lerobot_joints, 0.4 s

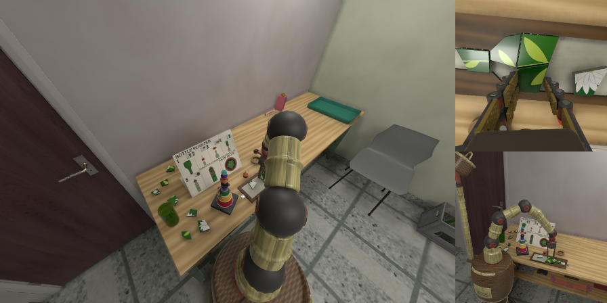R joints 53 20 37 85 0 37 121, 374 -462 38, 0 -1 -100, -11 99 0, 44. Torso joints 176. Base. Camera 38 133 891, 54 -46 -70, -64 -77 0
{"j1.pos": 53.3, "j2.pos": 20.1, "j3.pos": 37.4, "j4.pos": 85.4, "j5.pos": -0.3, "j6.pos": 36.7, "j7.pos": 120.6, "grip.pos": 33, "t1.pos": 176.0, "forward.pos": 0.0, "left.pos": 0.0, "turn_left.pos": 0.0}

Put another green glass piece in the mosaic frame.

{"j1.pos": 53.3, "j2.pos": 20.3, "j3.pos": 37.4, "j4.pos": 85.3, "j5.pos": -0.3, "j6.pos": 36.6, "j7.pos": 120.5, "grip.pos": 44, "t1.pos": 176.1, "forward.pos": 0.0, "left.pos": 0.0, "turn_left.pos": 0.0}
